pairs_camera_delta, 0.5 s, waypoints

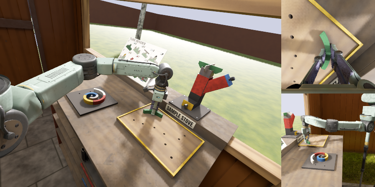R 75 101 761, -17 84 51, 19 -48 86, 14. Base. Camera 494, 17 -85 -50

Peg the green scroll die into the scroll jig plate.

position x=-4 y=-43 z=-20 rotation rx=-0.1 ry=-0.1 rz=+0.4 grip=-14 | base forward=+0 left=+0 turn_left=+0.0
